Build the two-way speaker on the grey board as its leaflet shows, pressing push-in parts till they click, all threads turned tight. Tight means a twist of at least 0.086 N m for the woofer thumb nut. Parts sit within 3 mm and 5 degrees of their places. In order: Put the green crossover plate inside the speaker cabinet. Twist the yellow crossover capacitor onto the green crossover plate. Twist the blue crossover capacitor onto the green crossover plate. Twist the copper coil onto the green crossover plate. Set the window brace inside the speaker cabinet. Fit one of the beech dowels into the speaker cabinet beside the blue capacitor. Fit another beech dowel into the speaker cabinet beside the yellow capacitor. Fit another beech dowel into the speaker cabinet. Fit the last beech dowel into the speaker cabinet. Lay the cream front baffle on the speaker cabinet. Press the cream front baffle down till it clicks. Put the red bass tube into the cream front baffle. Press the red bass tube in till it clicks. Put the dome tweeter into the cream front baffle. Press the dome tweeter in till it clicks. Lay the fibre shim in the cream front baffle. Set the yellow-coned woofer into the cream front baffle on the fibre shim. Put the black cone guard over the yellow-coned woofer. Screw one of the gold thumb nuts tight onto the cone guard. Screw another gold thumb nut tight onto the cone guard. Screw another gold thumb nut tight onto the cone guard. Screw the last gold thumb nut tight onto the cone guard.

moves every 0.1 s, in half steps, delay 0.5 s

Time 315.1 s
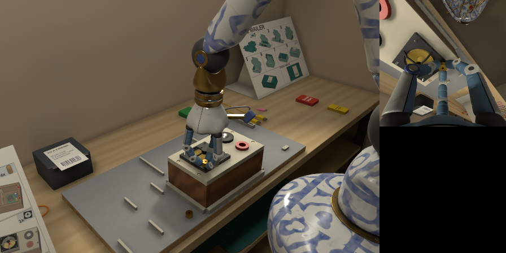C529 R507613408499600499434498425012t500487646i512507646m488507646e551488378

R500500502500604498500
R500500502500602500500
R500500502500602500500
R500500502500604500500
R500500502500606500500
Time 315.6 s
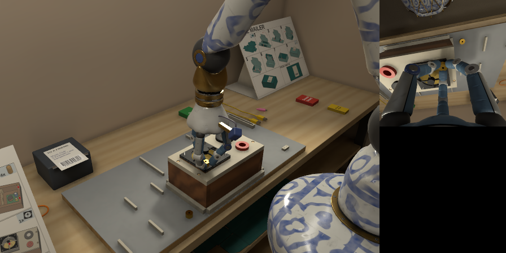C529 R507613408498600499400498504012t500487646i513507646m488508646e548488374

R500500502500602500500
R500500502498602500500
R500500502498604500500
R500500502500604500500
R500500502500606500500i487495494m510491494e478512468
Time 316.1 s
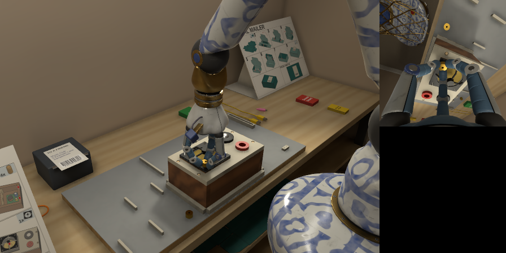C529 R507613408499600500449499586012t500486646i513507646m489507646e545489369

R500500502500604500500
R500500502500604500500
R502500501500604500500
R502500501500604498500i490494494m512493493
R500500502500604498500
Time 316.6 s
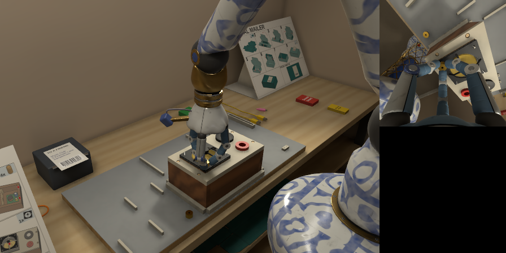C529 R507613408499600500552501585012t500485646i512506646m488507646e539492361

R500500502500602500500
R500500502500602500500t500509496i493495496m510494495
R500500502500592500500t500503499i498498499m504498498
R500500502500570500500t500499500i501500500m500499500
R500500502500512500500t500498500i501500500m499500500
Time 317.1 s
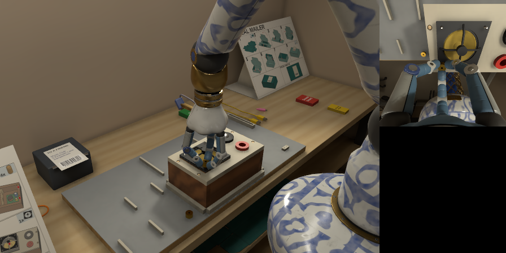C529 R507613408499600500599501513012t500485646i511507646m487505646e535495355

R500502502500454500500t500497500i501501500m499500500e507492511
R500500500500418500500t500497500i502501499m498500499
R502500500500400498500
R502500500501396498500i502501500
R500498500500398500500
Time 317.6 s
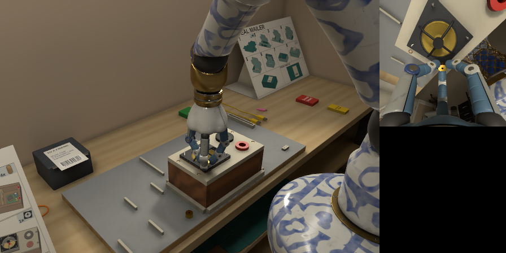C529 R507613408499600500574500433014t500485646i512508646m485507647e529500347

R500498498500398500500t500499500i502501501m500501500
R500498500500394498500m500502500
R500498498500396498500
R498498500498396500500i501500500
R500500500498398500500
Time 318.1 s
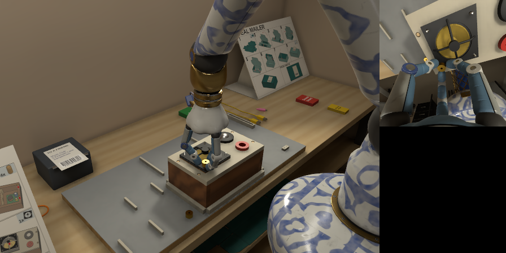C529 R507613408500600500600500509020t500482646i514509646m483507646e535495355

R500500500500398500500i501500500
R501500498500396500500e513494518
R500500500498398500500
R500500500498396499500
R500498500500396500500
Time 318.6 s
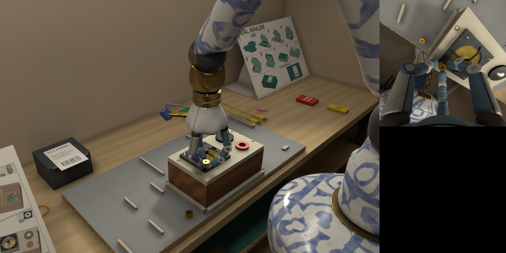C529 R507612408501600500546500589022t500481646i516510646m483509646e541491363

R500498500498398500500
R500500500498398500500
R500500500500396500500
R500500500500396500500
R500500500498398500500
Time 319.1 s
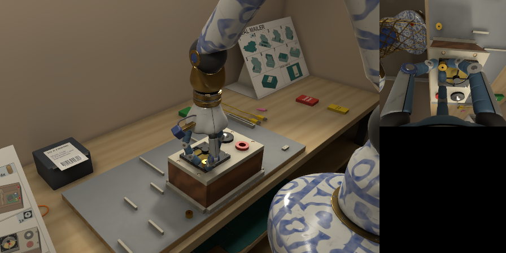C529 R507613408501600500460500592022t500481646i517510646m483509646e544490368

R500500500498398500500
R500498500500398500500e507500511
R500498500500398500500
R500500500498396500500
R500500500498396500500
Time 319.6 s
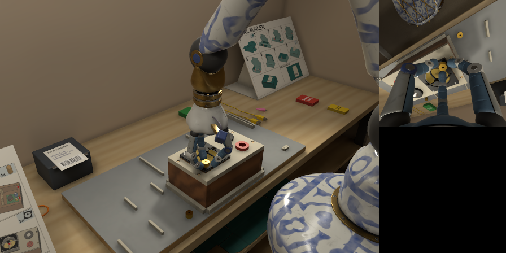C529 R507612408500600500400500507022t500481646i517510646m483509646e548488374

R500500500500398500500
R500500498500394500500
R500500500498396500500
R500500500498398500500t500502500i498499500m502500500e509502510
R502500500500412500500t500505500i496498500m504498500
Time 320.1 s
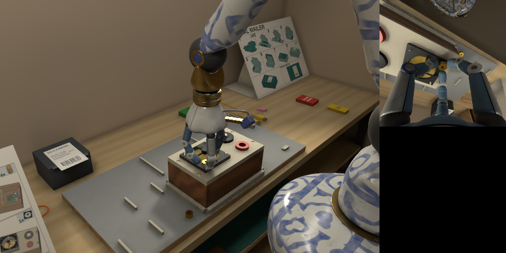C529 R507612408500600499431500427022t500481646i517510646m483509646e550488378

R502498500500428500500
R500498500500458500500t500505500i496498500m504498500
R500500500500484500500t500499500i496498500m504498500
Rt500501499i499499499m501499499
Rt500506497i494496496m506497496
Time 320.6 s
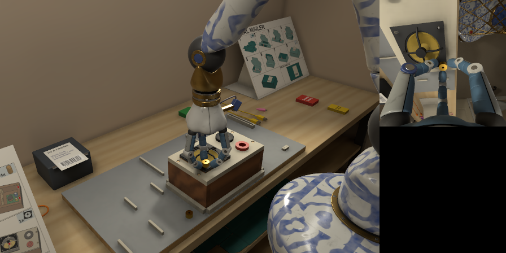C529 R507613408501600499523499403022t500481646i516509646m483509646e553489382

R500500500500506500500t500511496i490494494m511494494
R500500500500532500500t500512495i487492493m513493493
R500500500500560500500
R502500500500584500500i487492493
R502500500502600500500
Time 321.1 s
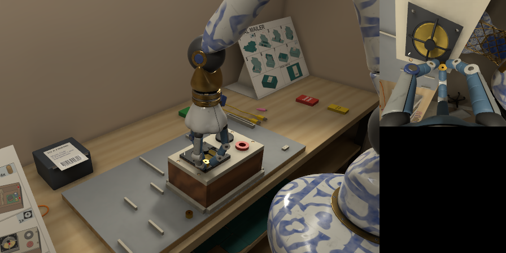C529 R507612408502600500555499417015t500484647i513508647m486507647e554489383

R500500500502604500500
R500500500502602500500
R500500500500604500500
R500500500500604500500
R502500500502604500500e487500479
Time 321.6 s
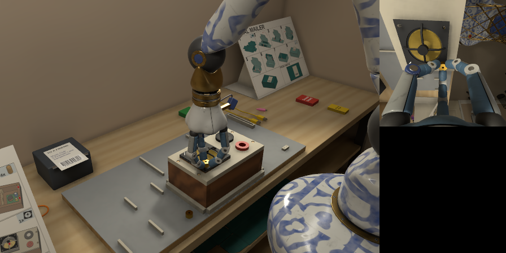C529 R507612408501600499517499401012t500486646i512507646m488507646e553489381

R502500500502606500500
R500500500502604500500
R500500500502604500500
R500500500500604500500
R500500500500604500500
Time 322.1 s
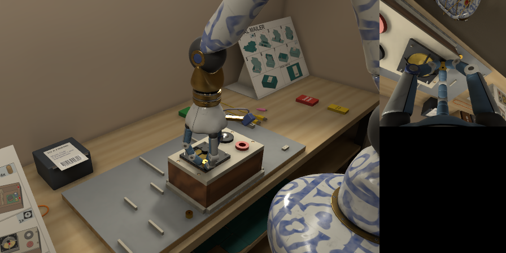C529 R507613408501600500421500439012t500486646i512507646m488507646e549489376

R500500500502602500500
R500500500502604500500
R500500500502604500500e482504476
R500500500502604500500
R500500500502602500500
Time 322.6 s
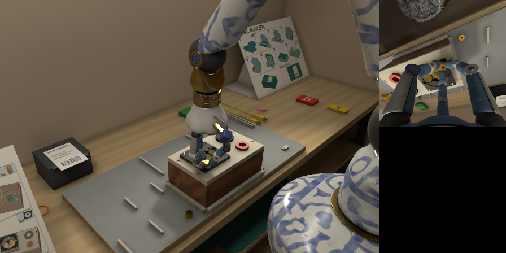C529 R507613408501600500406501533012t500486646i512507646m488507646e546489372

R500500502502604500500
R500500502502604500500
R500500502502604500500
R500500502502602500500
R500500502502604501500e480512470
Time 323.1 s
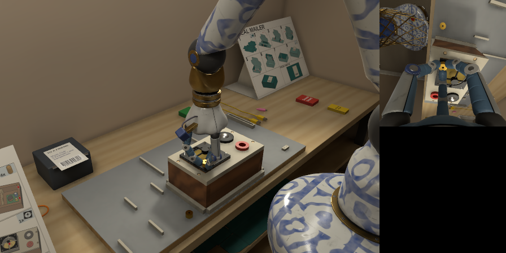C529 R507613408501600500476500597012t500486646i512507646m488507646e542490366

R500500502502604501500
R500498502502604500500
R500500502502602500500
R500500502502604500500
R502498501502606500500
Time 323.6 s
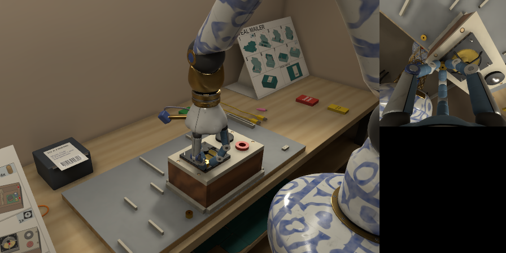C529 R507613408502600500568499574012t500486647i512507646m488507646e537493359

R500500502502600500500t500508496i490495495m509495495
R500500502500588500500t500503499i497498499m503498499
R502500501500568500500t500499500i501500500m499500500e477522475
R502500501500512500500t500498500m499500500
R500500502500454500500t500498500i502501500m499501500
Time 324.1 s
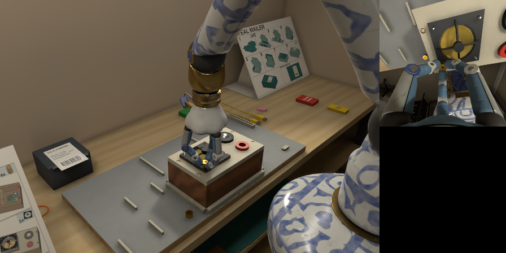C529 R507613408501600500598499483012t500486647i512507646m487507646e531498351

R502500501500420500500t500498500i502501500m498501500
R502500500500402498500t500497500i503501500m499502499
R500500498498396499500m499501499
R500500500498396500500
R500498500498394500500t500499500
